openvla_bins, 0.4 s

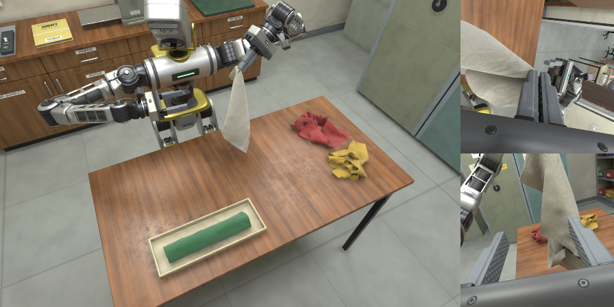R -175 -192 1036, 94 -25 22, 33 72 -61, 70. L 41 -288 964, -62 77 18, -61 -32 -72, 2. Base. Camera 1845, 1 -65 -76

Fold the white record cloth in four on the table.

128 128 128 128 128 128 162 128 128 128 128 128 128 0 128 128 128
